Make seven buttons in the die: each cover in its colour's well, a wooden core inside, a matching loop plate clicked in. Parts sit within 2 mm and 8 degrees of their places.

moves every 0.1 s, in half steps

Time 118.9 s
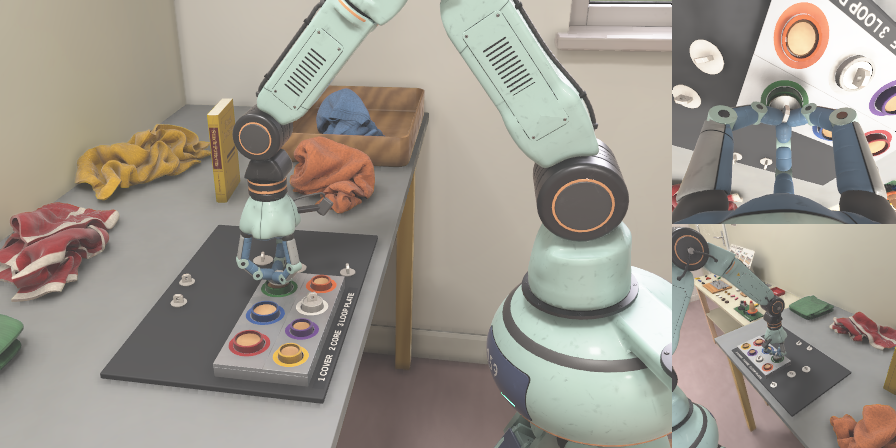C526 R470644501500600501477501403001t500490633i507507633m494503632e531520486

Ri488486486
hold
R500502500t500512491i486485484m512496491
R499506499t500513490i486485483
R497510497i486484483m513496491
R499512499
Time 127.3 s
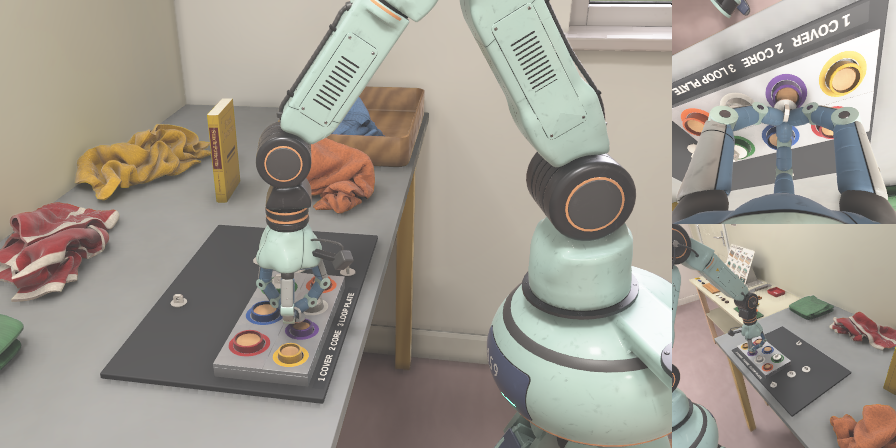C526 R479644473500600500411500454001t500491633i508507633m495503631e538516476

R515504487500516500500
hold
R500500500499500499500
hold
hold
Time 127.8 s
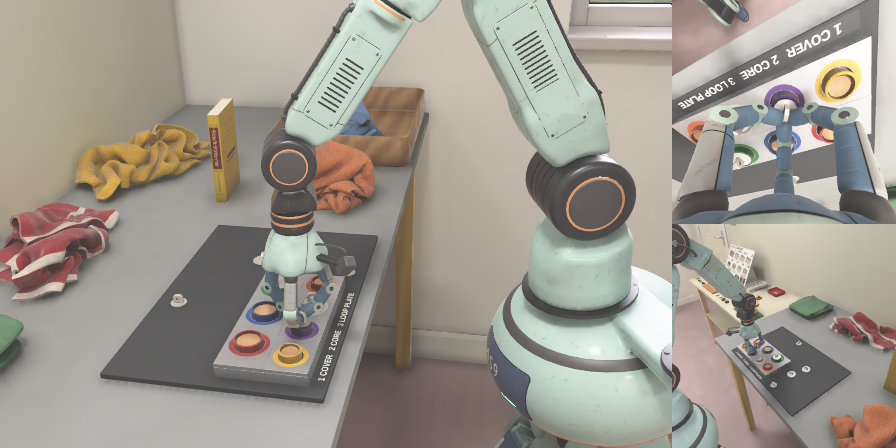C526 R481644472500600500409500458001t500491633i508507633m495503631e538516476

R499504501i488484486
R499508501t500512491i487484485m510494491
R499510501i487484484
R500512500
R500516500
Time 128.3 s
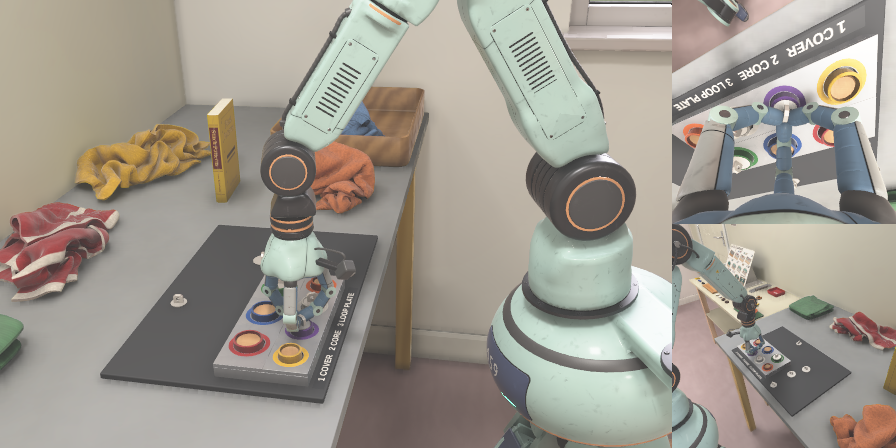C526 R480646472500600500409500458001t500491633i508507633m495503631e537517476

R500520500
R500524500
R501526499i484489487m512493489
R501524499
R500522500
R500510500
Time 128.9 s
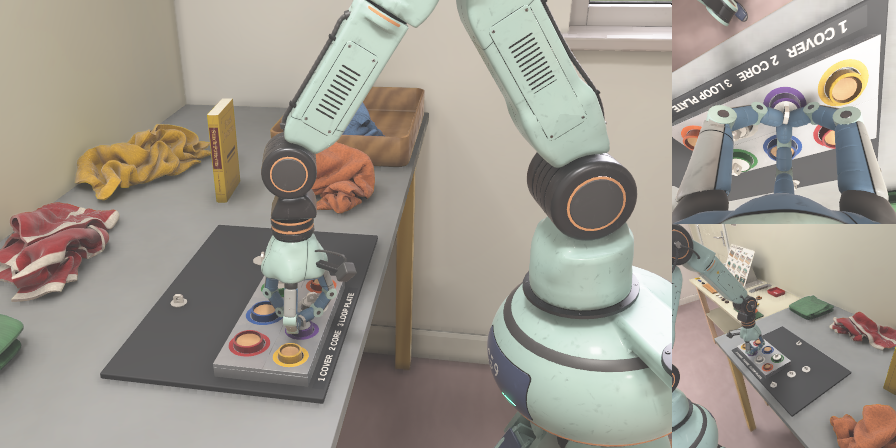C526 R480647472500600499409500458001t500491631i509507631m495503630e536517476

R501496499
R501494499
hold
hold
hold
R500502500
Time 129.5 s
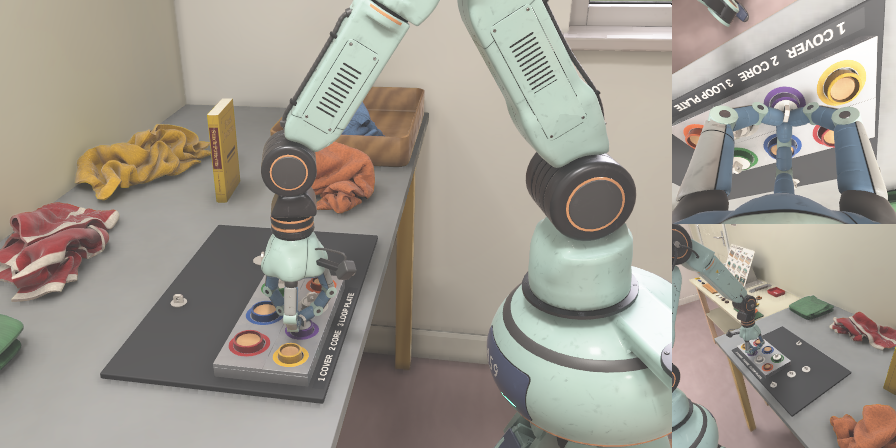C526 R481646472500600500409500458001t500491632i508507633m495503631e537517476

R501504501
hold
hold
hold
hold
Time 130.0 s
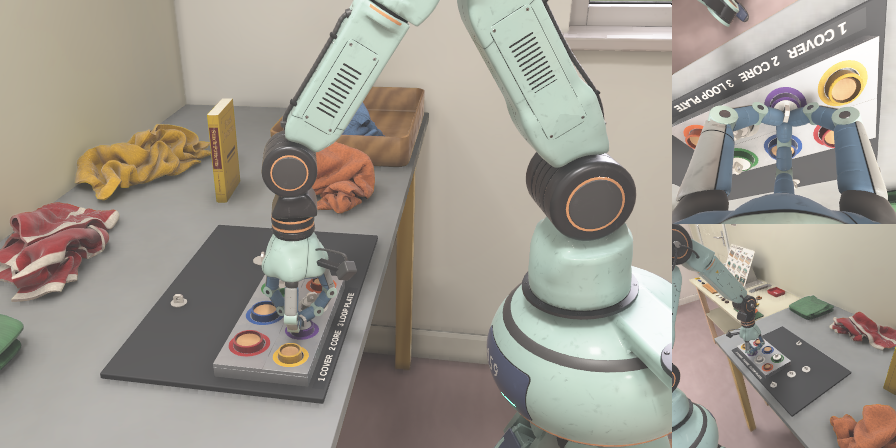C526 R481646472500600500409500458001t500491632i508507632m495503631e537517476

hold
hold
Rt500510493i488491490m510494491
Rt500503498i495497497m504498497
Rt500499500i501500500m499501500
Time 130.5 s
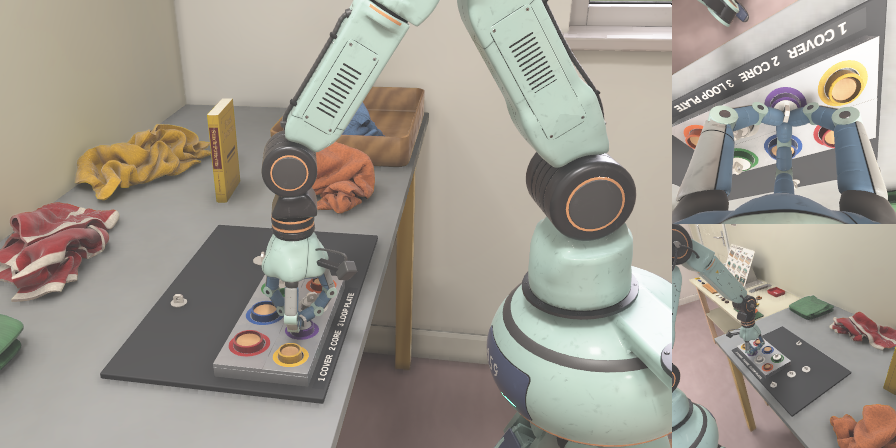C526 R481646472500600500409500458001t500491633i508507633m495503631e537517476

Rt500497500i503502500m497502500
Rt500494500i505503500m495503500
Rt500493500i506502500m492504501
Rt500494500i504501500m494503501
Rt500496501i504500501
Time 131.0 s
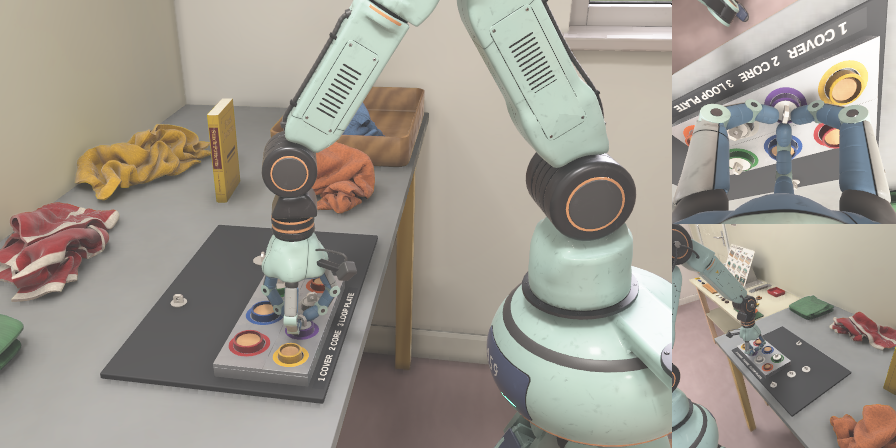C526 R481646472500600500409500458013t500485632i513510632m489506632e537517476

R500500500i503499501
R500490500
R501480501500502500500
R506470514500512500500t500503499i497498498m503499499
R510464532500522500500t500505497i493497496m506497497
